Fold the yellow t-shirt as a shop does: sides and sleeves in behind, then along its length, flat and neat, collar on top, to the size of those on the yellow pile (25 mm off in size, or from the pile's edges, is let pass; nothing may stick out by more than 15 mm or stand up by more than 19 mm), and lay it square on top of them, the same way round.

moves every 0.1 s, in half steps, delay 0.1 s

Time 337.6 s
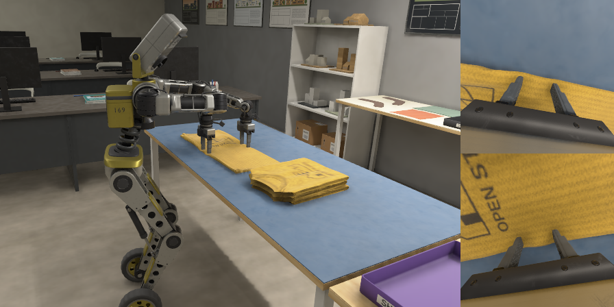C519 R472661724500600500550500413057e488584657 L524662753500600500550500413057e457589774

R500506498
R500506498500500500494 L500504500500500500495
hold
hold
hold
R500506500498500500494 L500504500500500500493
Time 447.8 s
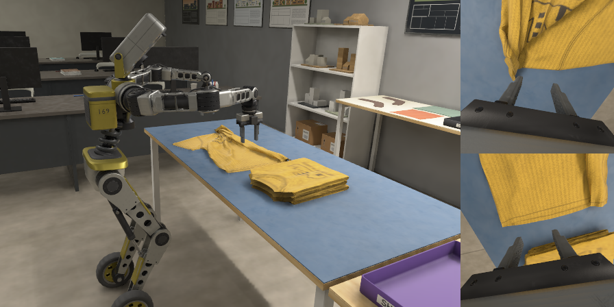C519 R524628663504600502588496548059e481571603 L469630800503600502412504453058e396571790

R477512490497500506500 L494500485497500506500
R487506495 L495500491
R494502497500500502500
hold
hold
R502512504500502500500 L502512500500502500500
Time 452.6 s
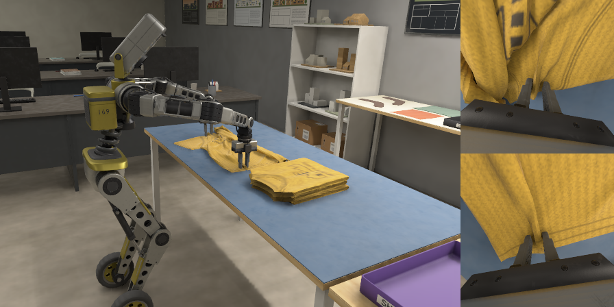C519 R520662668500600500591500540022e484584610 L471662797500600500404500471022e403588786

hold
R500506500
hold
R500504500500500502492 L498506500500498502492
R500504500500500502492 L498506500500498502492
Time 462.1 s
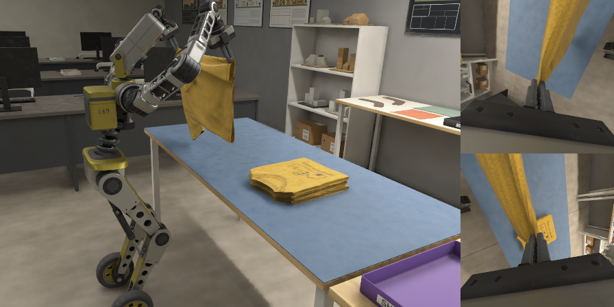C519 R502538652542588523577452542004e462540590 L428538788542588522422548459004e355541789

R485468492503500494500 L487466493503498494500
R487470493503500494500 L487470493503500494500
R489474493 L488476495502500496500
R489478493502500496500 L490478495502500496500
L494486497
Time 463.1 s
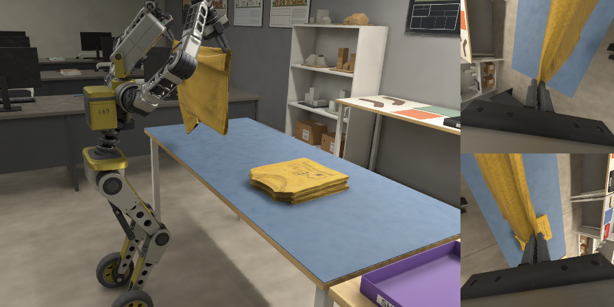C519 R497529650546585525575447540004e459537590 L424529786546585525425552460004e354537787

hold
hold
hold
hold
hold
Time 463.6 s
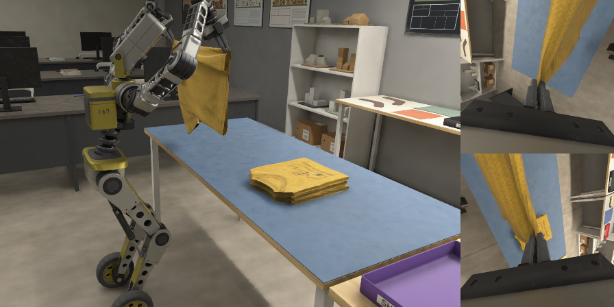C519 R497529650546585525575447540004e459537590 L424529786546585525425552460004e354537787

hold
hold
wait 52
R504508502 L504508502
R510516505 L510518505
R517524508498500502500 L515524510500500502500
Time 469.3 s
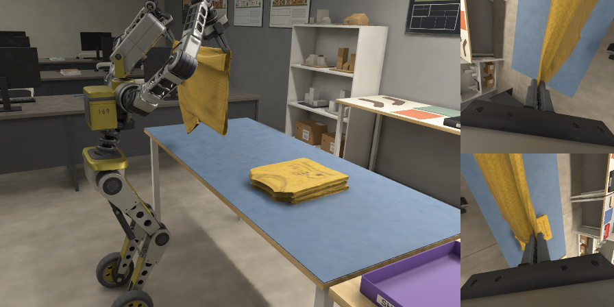C519 R497530650546585525575447540004e459537590 L424530786546585525425552460004e354538787

R521526510 L519526512
R527528513 L525528515
R531528515500500502500 L530528517498500502500
R536528518 L536528520
R542528523 L542526523
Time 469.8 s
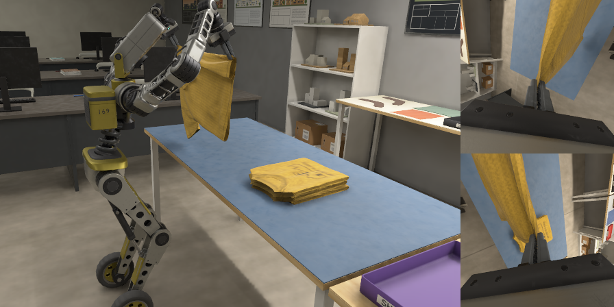C519 R503537653545586524576449541004e462540591 L430537790545586524424551459004e356540789

R546526523498500500500 L544526525
R546526523 L546526525500500500500
R544528523500500500500e510502515 L544528523
R542530521 L540530520
R536528520 L536528520e514504501
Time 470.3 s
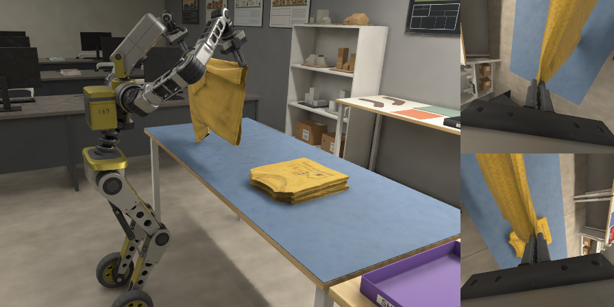C519 R516545660544587523576451542004e466541596 L442545796544587523423550459004e363542790

R534528518 L534528520
R531526515 L530524517
R527522513 L527522515
R521518510 L521518512
R515514508 L515514510
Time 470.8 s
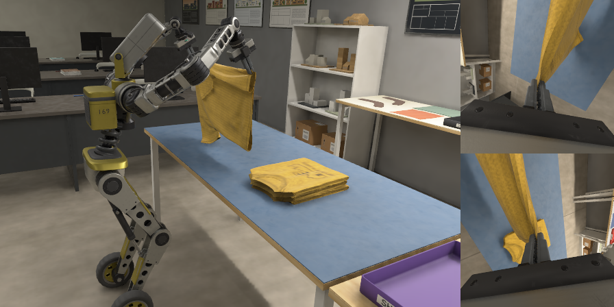C519 R525552664544587524576450541004e470543599 L451552801544587523423550459004e367544791

R508506503 L508508505
R502502500
R500500500
hold
hold
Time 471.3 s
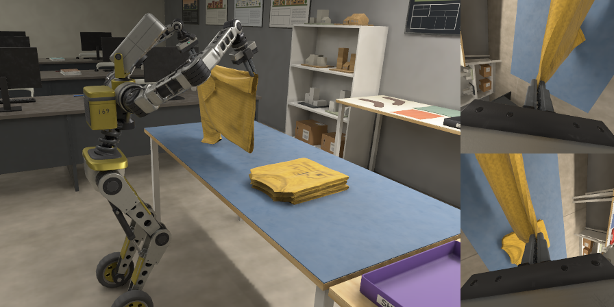C519 R527554666544587524576450541004e470544600 L453554802544587523424550459004e368545791

hold
hold
hold
hold
hold
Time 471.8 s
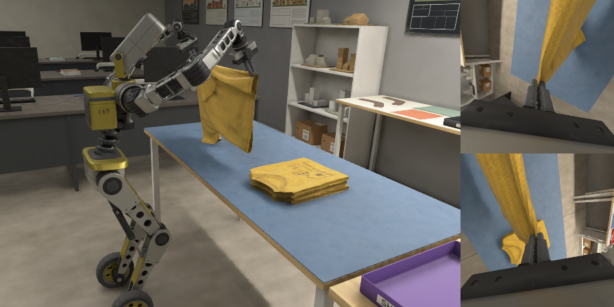C519 R527554666544587524576450541004e470544600 L453554802544587523424550459004e368545791

hold
hold
hold
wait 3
R506506503 L506506505
R513514505 L511516507
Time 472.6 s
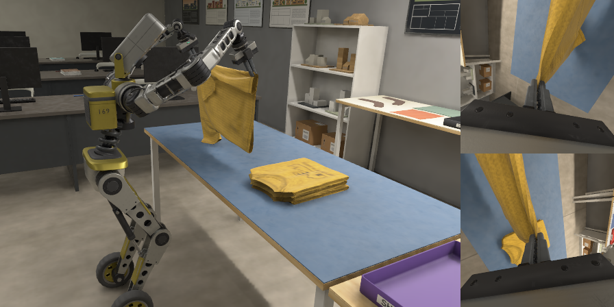C519 R527554666544587524576450541004e470544600 L454554802544587523424550459004e368545791

R519522510 L519522510
R523526510 L523526512
R525528513500500498500 L525528513
R529532515 L529532515502500498500
R534534518502502498500 L532534520
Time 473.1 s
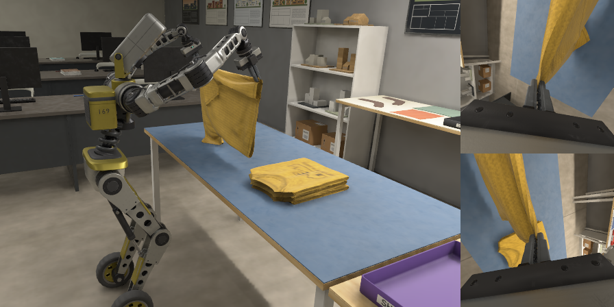C519 R532561669544587524576450541004e473546602 L459561805544587523424550459004e371547792

R538536518 L536536522
R540536520500500496500 L540536522502498498500
R544536523 L544536523502498496500
R548536523502500496500 L546536525
R548536525 L549536527502500496500
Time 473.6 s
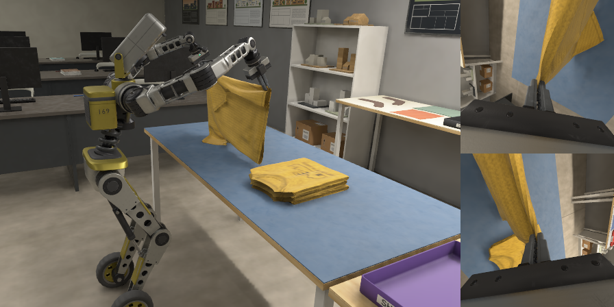C519 R544571675545586524575449541004e476550608 L470571811545586525425552459004e378550792

R550536525500500496500 L549536527502500496500
R548536525500500496500 L548536525502500496500
R548536525502500496500 L546534525502500496500
R546534523502500496500 L546534525502500496500
R544532523503500494500 L544532525502500496500
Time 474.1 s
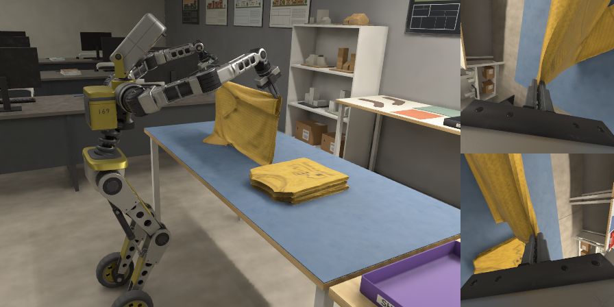C519 R557581682547584526574446540004e481554618 L483581818547584526426554460004e389555790

R542528523 L542530523503500494500
R540524520503500494500 L538524522503500494500
R536522518 L536522522503500494500
R535518516503502494500 L532518518
R531514515503502494500 L529516515504500496500
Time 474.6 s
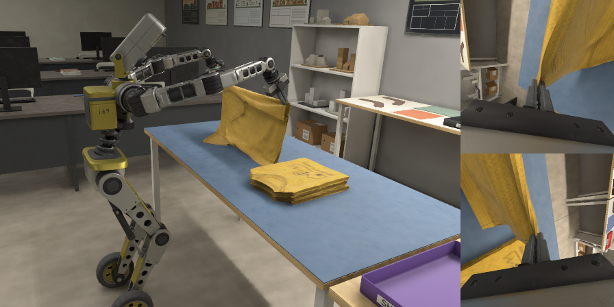C519 R567589687550582527572443539004e483559630 L494589824551582526428557461004e400560785

R525512513501500494500 L525512513505498494500
R519510510 L519510510
R510506505500500498500 L509504507
L504500502
hold
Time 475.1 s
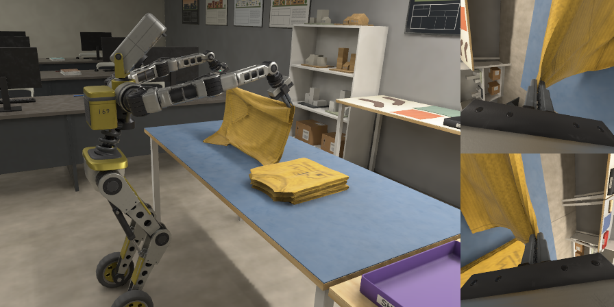C519 R572591690553580528571440538004e483562638 L499591827552580528429560462004e407562781

hold
hold
hold
hold
hold
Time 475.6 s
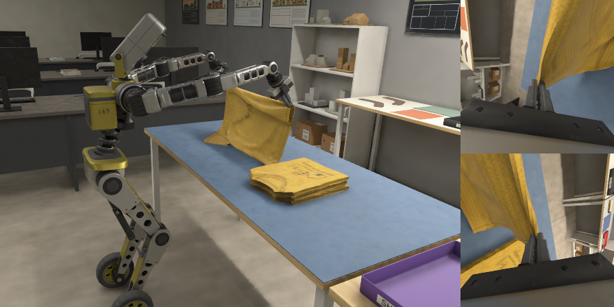C519 R572591690553580528571440538004e483562638 L499591827552580528429560462004e407562780

hold
hold
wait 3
R496504496 L494504497
R491512493 L488510495
R483516490 L481516492
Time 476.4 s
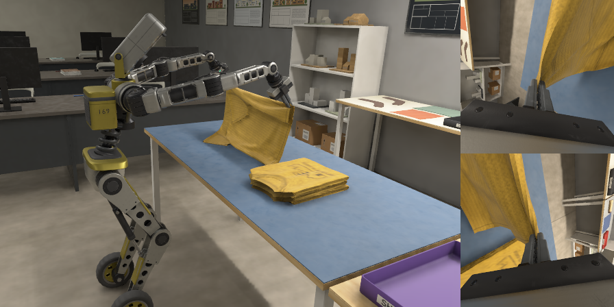C519 R572592690553580528571440538004e483562637 L498592826552580529429560462004e406562781

R477520488 L477522490
R477524486e500498448 L475526487e457498528
R477528486 L475528487
R477530488 L477528488
R481528490 L481528490
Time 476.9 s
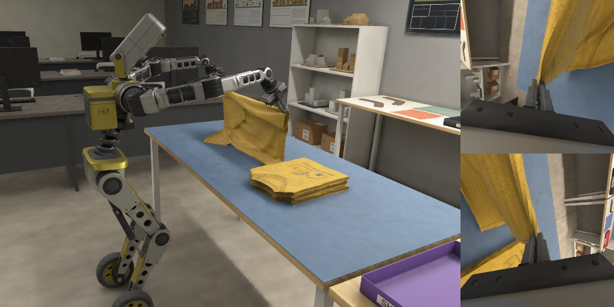C519 R566598686553580528570440538004e484562624 L492599823553580529430560462004e395563789

R485524492 L485522492
R489518493 L488516495
R494510495 L494510497
hold
hold
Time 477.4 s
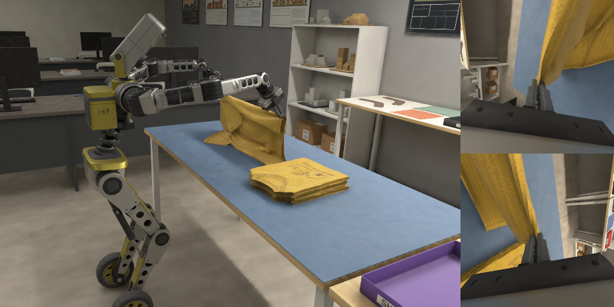C519 R563603685553580528571440538004e483564618 L489603821552580529429560462004e390564792

hold
hold
hold
hold
hold
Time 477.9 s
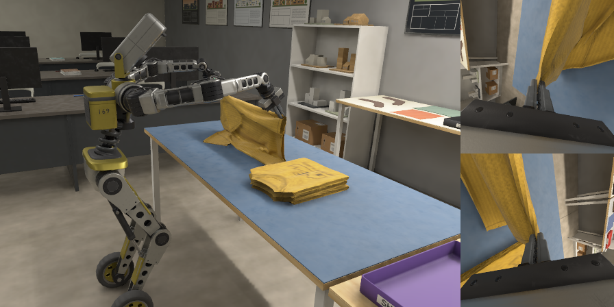C519 R563603685553580528571440538004e484564618 L490603821552580529429560462004e390564792

hold
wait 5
R494504497 L492504497500500498500
R487508493502500498500 L487508495
R481512488 L481512492
R479516488 L479514490500500498500
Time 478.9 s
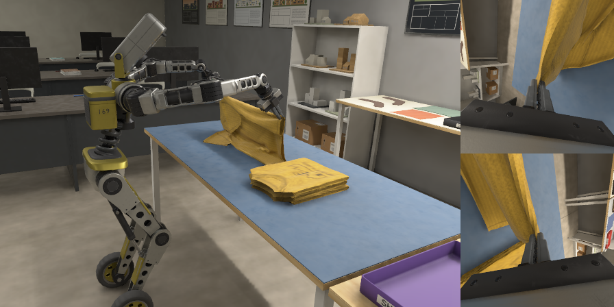C519 R561604684553580529570440538004e483564616 L488605821553580529430560462004e388565793

R477518488500500498500 L477518488
R475520485 L473522487502500498500
R474526483500500498500 L471526485
R471530485 L469528485
R469532485500500498500 L469534485500500498500
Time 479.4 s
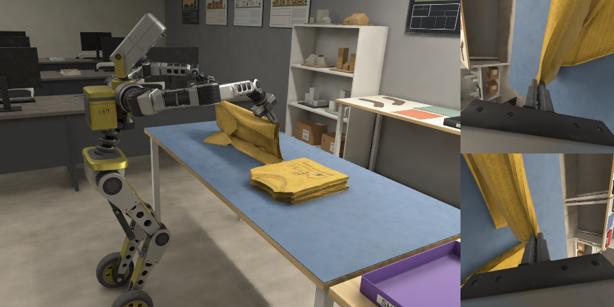C519 R554610680554579529569438538004e482566607 L481610817554579529431562463004e380566796

R468536482 L468536482
R466538480502500498500 L466538482500500498500
R468540480 L468540482
R468542482500500498500 L468544482502500498500
R468544482500500496500e487510470 L468544482502500496500
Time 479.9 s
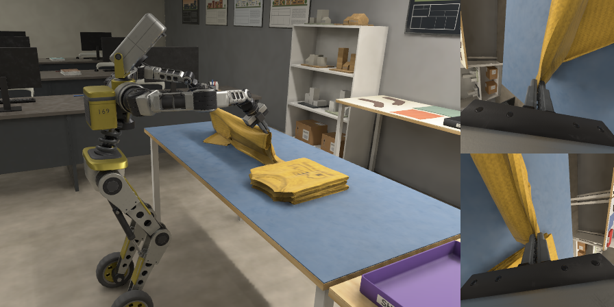C519 R545621675555578530568437537004e479570598 L472621812555578530432563463004e370570799

R468544482 L465544484
R468542482502500498500 L466544482500500498500
R466544480502500498500 L468540482
R466540480 L466538482502500498500
R466534482500500496500 L464536482502500496500e472510501
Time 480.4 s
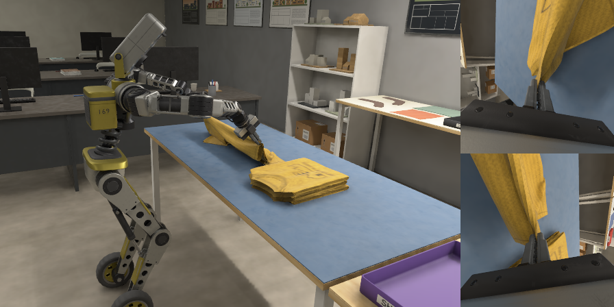C519 R536633670557576531567435536004e475574590 L463633807557576531433565464004e362575800

R466532482 L464534482
R466532480 L468530482500500498500
R470530481502502500500 L468530482
R473528485 L471528485
R475528485500500500500 L475526489
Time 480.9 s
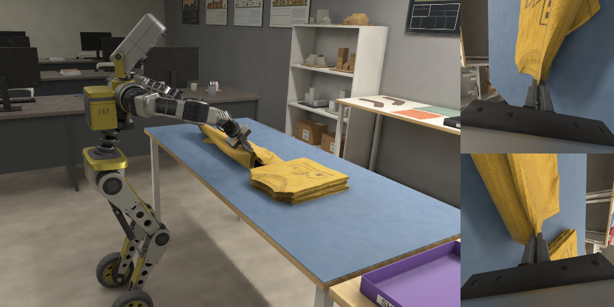C519 R527641666559575532566433535004e472578584 L454641802559575531434567464004e355578800

R479524488 L479526490
R483522490 L483522490
R487518493 L485518492
R489516493 L488514495
R492508495 L492508497
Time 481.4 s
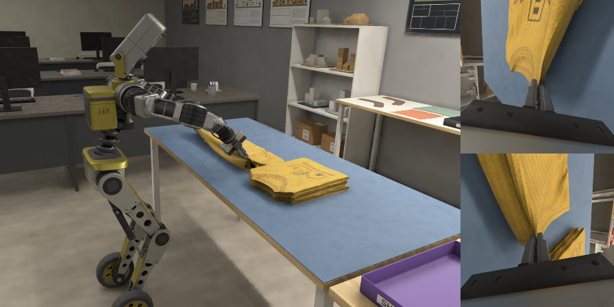C519 R522647663559575532566433535004e469581581 L449647800559575531434567464004e351581800

hold
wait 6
L500500500
R500502500 L500502500
R498506498 L496506498
R494510497 L492512497
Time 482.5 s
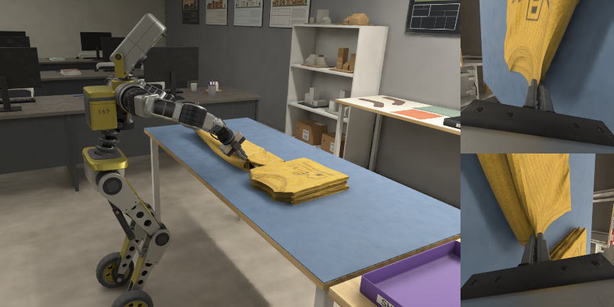C519 R521648663558575532566434535004e469581581 L448648799559575531434566464004e351581800

R492514495 L488514495
R490518495 L485518492
R489520493498500498500 L483520492
R487520493 L483520492
R487520493500498500500 L483520490
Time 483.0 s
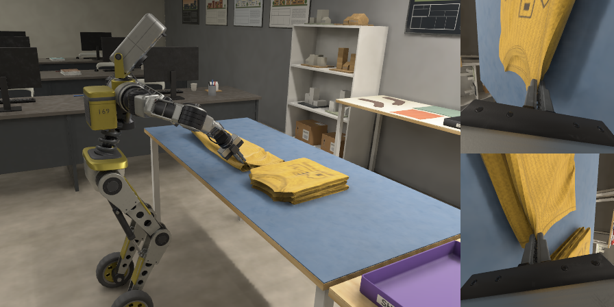C519 R519652661559575531565433536004e469583581 L445652798559575531434567465004e349583800

R487520493e498500498 L483518492498498498500
R487518493 L485518492
R488512495 L487516493
R491512493 L488512495
R494508495 L492508497
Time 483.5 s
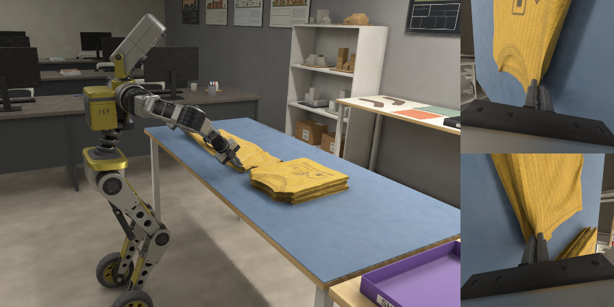C519 R516657660559575532565433536004e468583580 L441657795559574531435567464004e347585800

hold
L498500500
hold
R500500500
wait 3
L498500500
R500500498498500498500 L494500497500498500500
